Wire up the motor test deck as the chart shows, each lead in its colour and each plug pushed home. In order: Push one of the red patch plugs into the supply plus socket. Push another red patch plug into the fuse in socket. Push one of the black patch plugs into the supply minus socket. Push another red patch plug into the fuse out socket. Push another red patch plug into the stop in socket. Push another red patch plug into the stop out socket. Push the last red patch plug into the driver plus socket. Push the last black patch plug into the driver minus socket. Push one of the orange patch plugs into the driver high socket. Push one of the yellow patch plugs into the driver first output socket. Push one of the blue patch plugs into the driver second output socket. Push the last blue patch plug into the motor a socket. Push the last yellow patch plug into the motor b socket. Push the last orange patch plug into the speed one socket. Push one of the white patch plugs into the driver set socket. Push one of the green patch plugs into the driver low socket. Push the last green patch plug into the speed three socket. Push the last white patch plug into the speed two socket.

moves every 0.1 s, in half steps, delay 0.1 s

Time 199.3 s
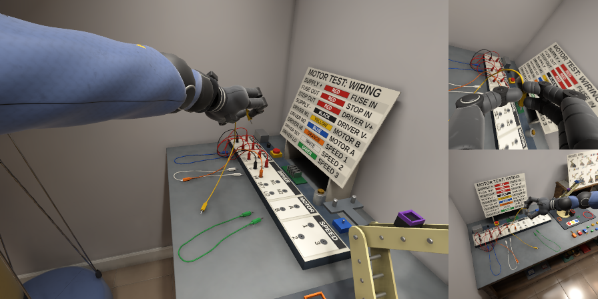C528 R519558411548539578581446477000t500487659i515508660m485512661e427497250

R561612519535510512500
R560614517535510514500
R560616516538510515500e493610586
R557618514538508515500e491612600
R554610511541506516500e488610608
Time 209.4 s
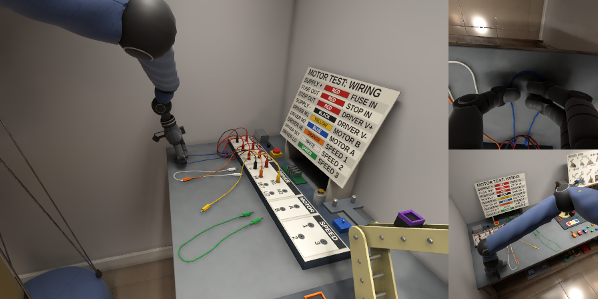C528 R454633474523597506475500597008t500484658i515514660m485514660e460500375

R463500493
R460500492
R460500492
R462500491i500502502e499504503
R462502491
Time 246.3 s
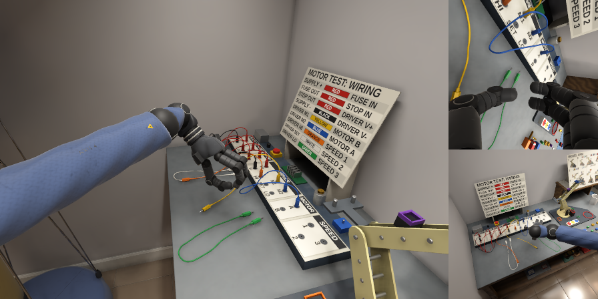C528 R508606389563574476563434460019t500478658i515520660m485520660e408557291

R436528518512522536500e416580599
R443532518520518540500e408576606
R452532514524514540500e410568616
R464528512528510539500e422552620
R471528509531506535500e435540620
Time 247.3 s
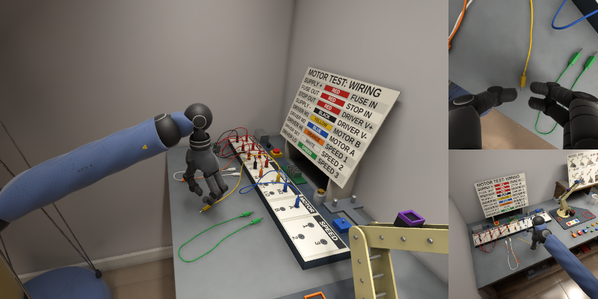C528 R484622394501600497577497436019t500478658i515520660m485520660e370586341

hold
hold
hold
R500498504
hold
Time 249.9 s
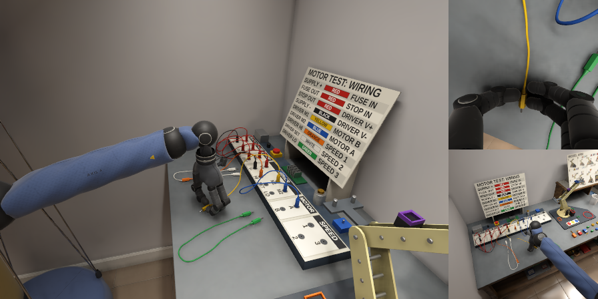C528 R487635398502600497569497428009t500484658i515516660m485515660e370586345

Rt500498501i500495500m500501500
Rt500497500i500495500
Ri500494499
Ri500494500
Ri500495500
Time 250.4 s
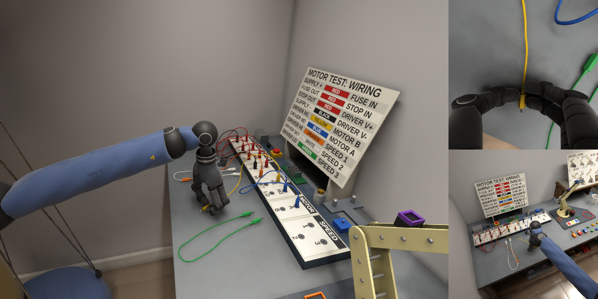C528 R487635397502600497569496428007t500482658i515509660m485515660e370586345

Ri500495500
Rt500501501i500499500m500499500
Rt500503500i500499499m500497499
Rt500504499i500499498
Rm500497499
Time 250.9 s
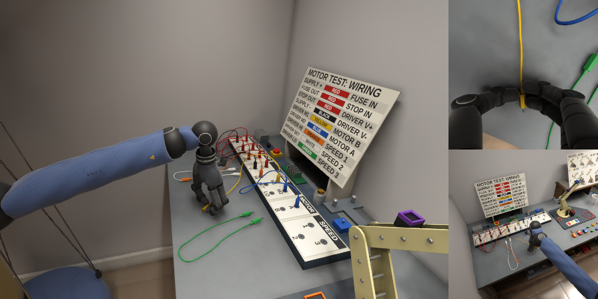C528 R487635397502600497569496428006t500482658i515506660m485515660e370586345

Ri500498499
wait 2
R498492501
R500482500497500499500m500497499
R506464498491502488500i500497499
R511452496486504475500t500503500m500497499
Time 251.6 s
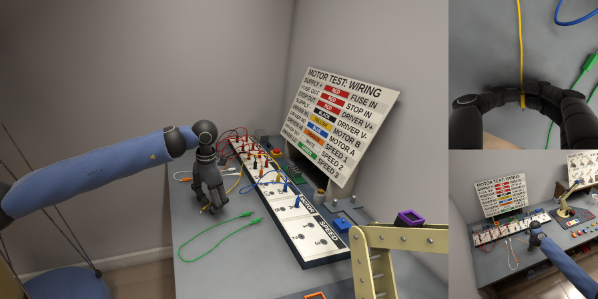C528 R487634398502600496569496428004t500484658i515507660m485514660e371586344

R519454493483504468500t500503499i500497498
R523464493484502463500t500504499i500496498m500496499
R528468494486502463500t500505498m500496498
R535466491489500459500i500495498m500495498
R547462488493498455500t500505497i500494497
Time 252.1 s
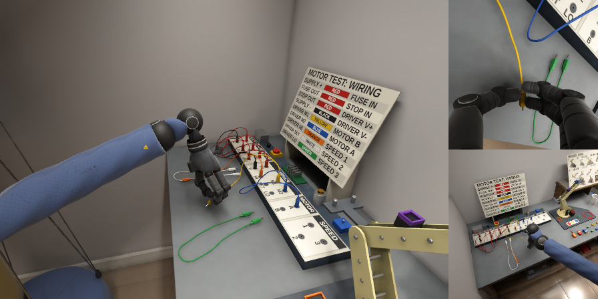C528 R492625396526595483563470428003t500484658i515506660m485513660e384579317

R555462487497494452500t500506497m500494497
R570458482506490448500i500493496
R589456476516486442500t500507497m500494497
R598460475528484440500m500493497e493466426
R596466478536484443500t500508496i500492496m500493496e460490436
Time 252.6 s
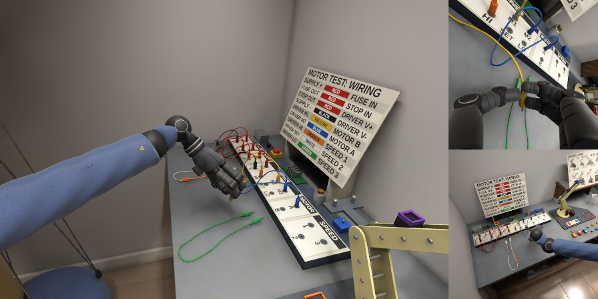C528 R511615391568572485545444430001t500485658i515506661m485513660e405559291

R586478480546482448500m500492496e442504445
R578484481553482454500t500509495i500491495e448506454
R563494480559484458500m500492496e458506469
R554500485560488462500t500510494i500490494m500491495e469512491
R541508489562490465500
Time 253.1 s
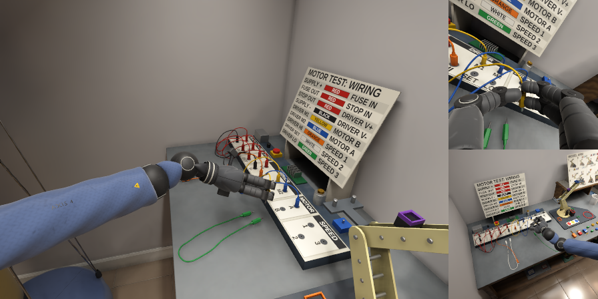C528 R534609387591537517533460414001t500485658i515506661m485512660e396558279

R531512492561492470500t500511494
R518518495551494476500
R510518498537496484500t500512493i500489493m500490494
R504514499520498490500
Rt500513493i500488493m500489494
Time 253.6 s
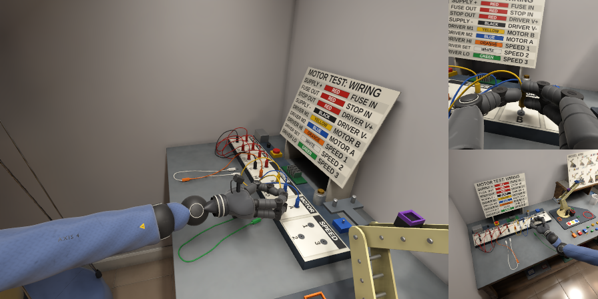C528 R542613385594505533533496406001t500486658i515505661m485512660e389566286

Rt500512493i500489493
hold
hold
R506500504503500501500
R516506507505500502500
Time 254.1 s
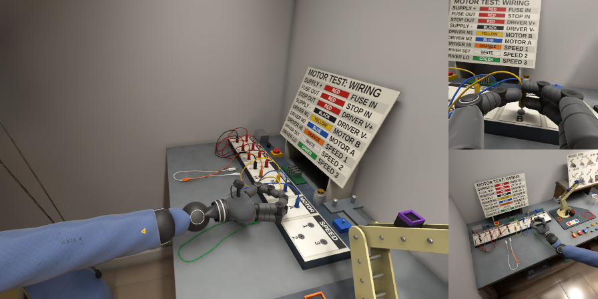C528 R542613385594502533533498406000t500486658i515505661m485512660e389567288

R516508507
R506508504
R498508501501500502500e508498505
R496508501
R498504501
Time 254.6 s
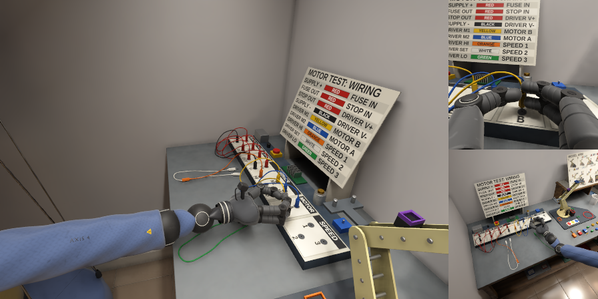C528 R545616386594503533533501406000t500486658i515505661m485512660e390568291

Rt500512493i500488493
Rt500514492i500487492m500488493
Rt500516490i500486491m500486492
Rt500517490i500485491m500485492
R496504501i500485490
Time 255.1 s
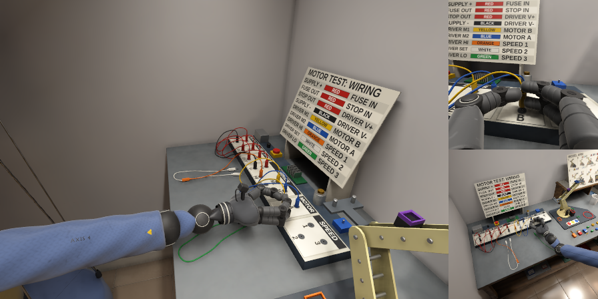C528 R545617386594503533533501406000t500486658i515505661m485512660e390567291

R496510501
R496514501t500517489i500485490
R497514503
R496518501
R496522501
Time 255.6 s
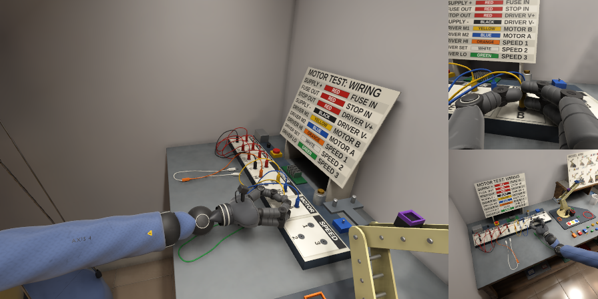C528 R545618386594503533533502406000t500487659i515505661m485512661e390568292

R496526501
R498524501
R498526501
hold
hold
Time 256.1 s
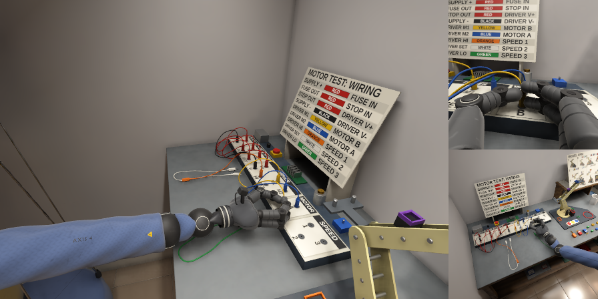C528 R545620386594502533533502406000t500486659i515505661m485512661e390569294

R496512501
R496502501500500500500
R497498503t500512492i500492493m500490493
Rt500501497i500504497m500499497
R497496503t500494500i500511499m500506499
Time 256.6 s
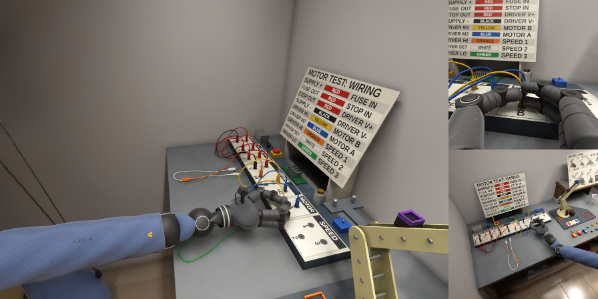C528 R545620386594502533533502406000t500486659i515505661m485512661e390569293

R496492501t500492501i500513500m500507500
R489482498t500492502i500512501m500507501e501494487
R481472495t500497500i500506500m500503500e496490474
R469462491t500499500i500503500m500502500
R462456491
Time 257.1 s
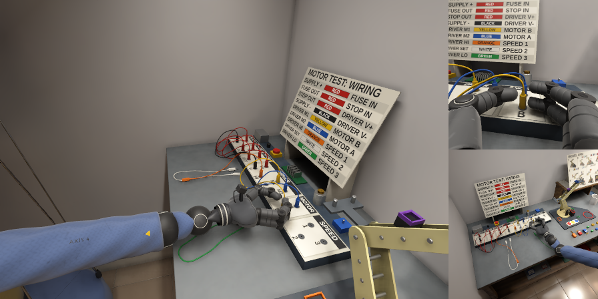C528 R544617385594503533533502406018t500479659i515519660m485520660e389568290

R459454488
R464458490
R476472494
hold
hold
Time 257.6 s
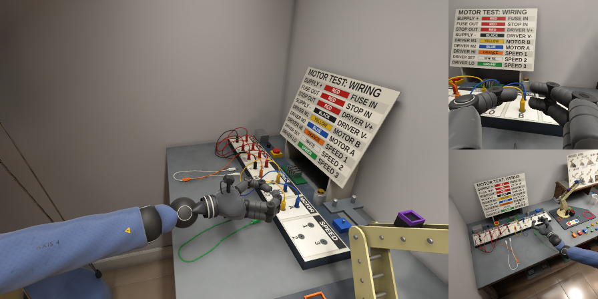C528 R535607383594503533533502406019t500479659i515520660m485520660e384565280

hold
hold
hold
R496496500
hold
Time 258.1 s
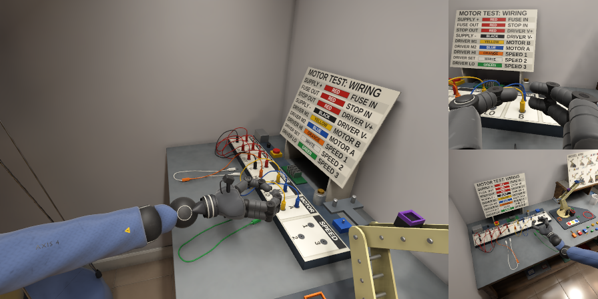C528 R535607383594502533533502406019t500479659i515520660m485520660e384565280

R497496499
hold
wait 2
Re515490494
Re532478488
Re543470483
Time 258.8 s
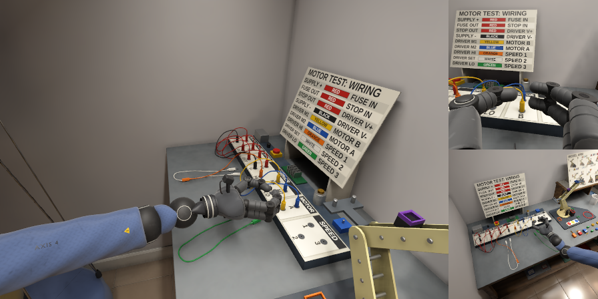C528 R535607382594502533533502406019t500479659i515520660m485520660e385564280

Re546468485
Re544468485
Re544468487
Re543468490
Re544468492
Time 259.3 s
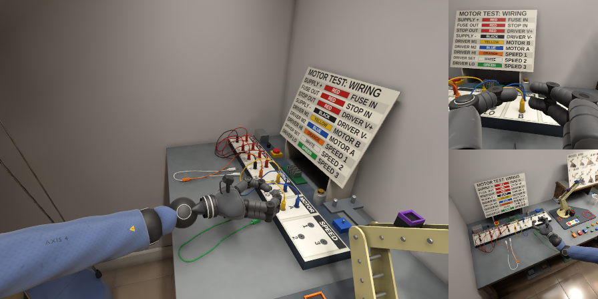C528 R535607382594502533533502406019t500479659i515520660m485520660e396556276

Re543468494
Re542468497
R498496501e542468499
R497498499e542468499
Re541470501
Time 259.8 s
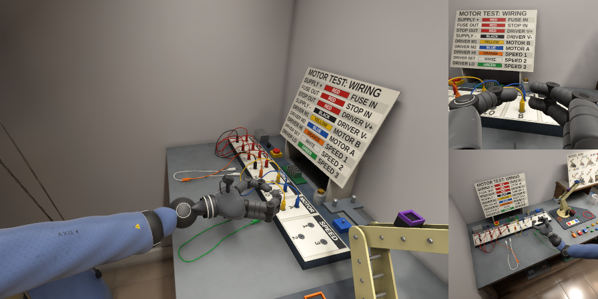C528 R535607383594502533533502406019t500479659i515520660m485520660e406548274

Re540470504
Re541470506
Re539472506
Re537472507
R498496501e538472509
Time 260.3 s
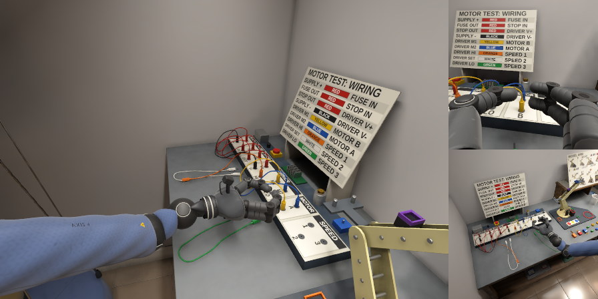C528 R535607382594502533533502406019t500479659i515520660m485520660e417540275

Re537472512
R498496501498502501500e535472512
R493486505493502503500e528468500
R485474510484502508500e519464482
R473470519470504518500e517452468
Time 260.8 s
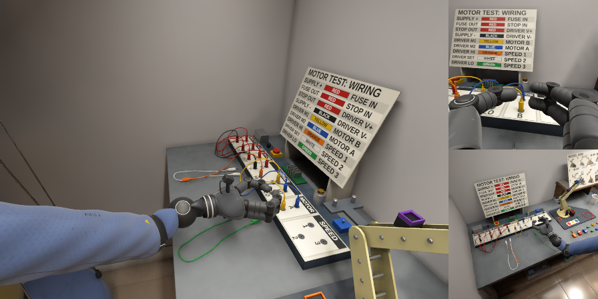C528 R535607383594503533533500406019t500479659i515520660m485520660e425532276

R462474530454506526500e521448471
R444478545448510533500e525456486
R428484558449512539500e528472511
R413492568452516542500e529496536
R404494578458520542500e527520560
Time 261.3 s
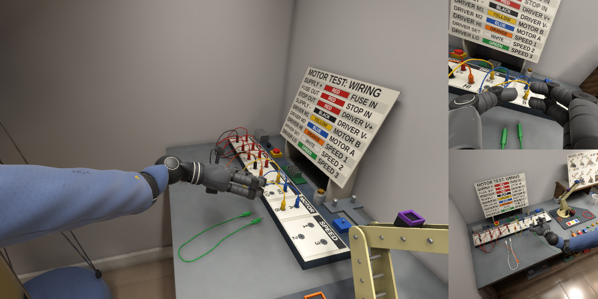C528 R523603391592535519530473409019t500479659i515520660m485520660e431522273

R396500585467522543500e507556574
R397504583473524542500
R396510581480524542500
R396516581487524544500
R395522579495522547500
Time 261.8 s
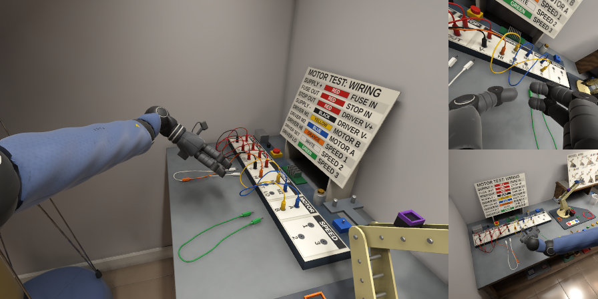C528 R500604407576565492527457414019t500479659i515520660m485520660e432536292

R401526577501522547500
R408530572505522547500
R418532566511520550500
R431532554516514547500
R446532542521512548500
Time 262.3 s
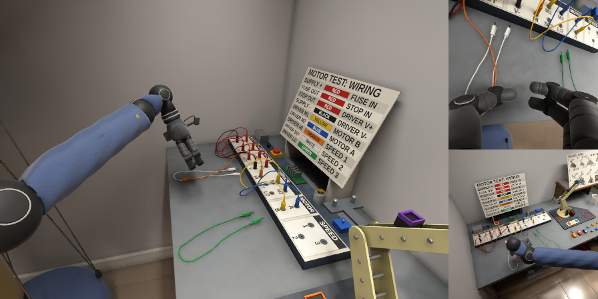C528 R472612427536592481528470409019t500479659i515520660m485520660e405569321

R457532532522508545500
R470534522517506534500
R480532514512504521500
R490518506505502509500
R494506502501500502500
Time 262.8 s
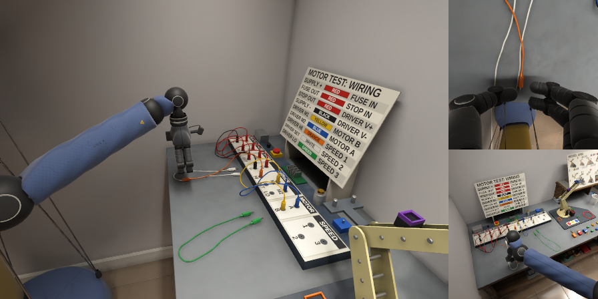C528 R461621435501600496528496404019t500479659i515520660m485520660e379583346

hold
hold
hold
hold
hold
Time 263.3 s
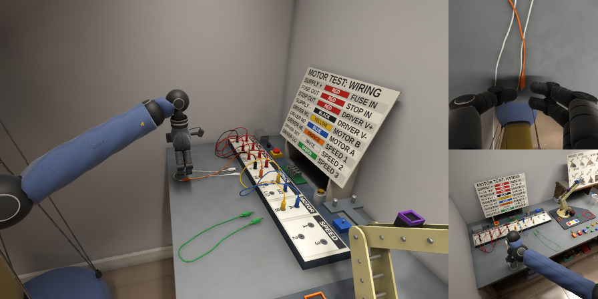C528 R461622435499600497528497404019t500479659i515520660m485520660e378584347

hold
R501514502
R501530504500502500500
R501540504
R501540504500502500500
R499536503
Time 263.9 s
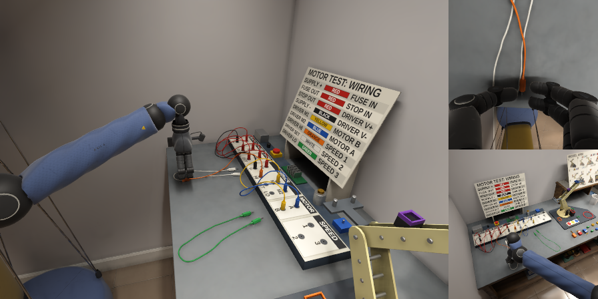C528 R462627435499600496527497404019t500479659i515520660m485520660e375584349

R498524501
R501512491
R502502484
R503498480
R503498480
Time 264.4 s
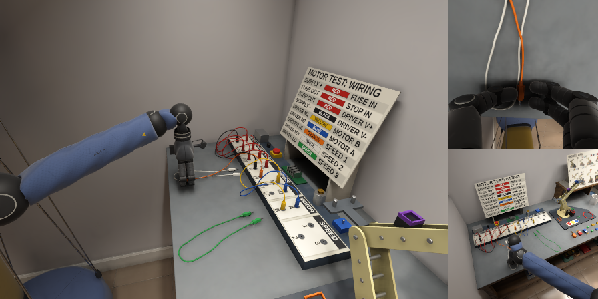C528 R462634434499600496526497404019t500479659i515520660m485520660e373585350

R502498478
R504496481
R506488493
R507482508
R506484510
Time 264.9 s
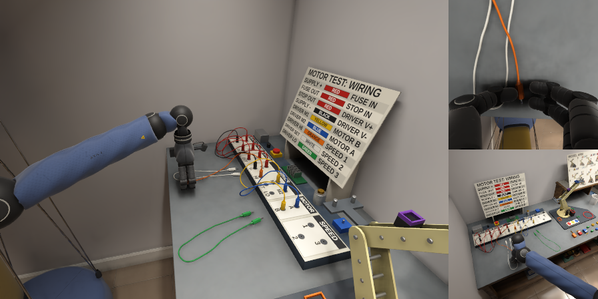C528 R464633429499600497526497404019t500479659i515520660m485520660e372585347

hold
hold
hold
R501494502499490498500t500501500i500499500m500499500
R503492503499480498500
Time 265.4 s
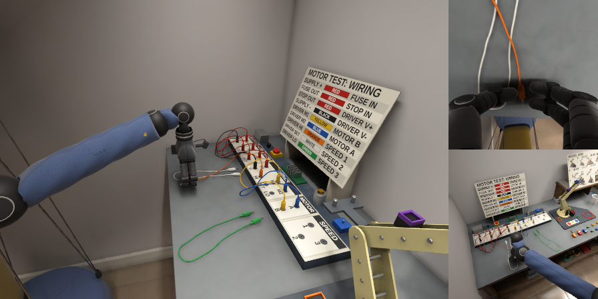C528 R465631430499600496526497404019t500479659i515520660m485520660e374585348

R508492503500474500500
R508494503500474500500m500499500
R506506504500482500500
R501518502
R498522501
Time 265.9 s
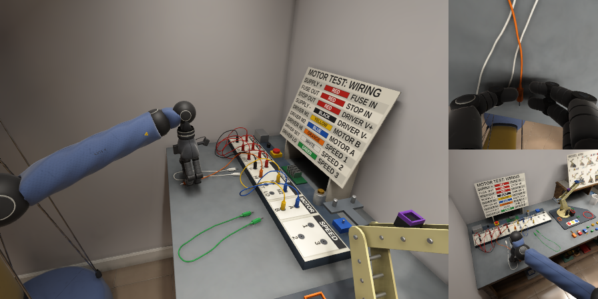C528 R467631431500600496544497410017t500480659i515519660m485519660e373585350

R496518501
R496510501
hold
hold
Rt500503500i500496500m500496500
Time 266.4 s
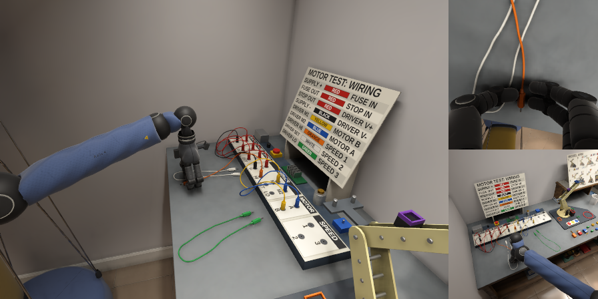C528 R467635431500600497545497411016t500480658i515519660m485519660e371585351

Rt500504500i500495500m500495500
Rm500495500
Rt500503501i500495500m500495500
Rt500503501i500495500m500495500
Rt500498501i500495500m500501500
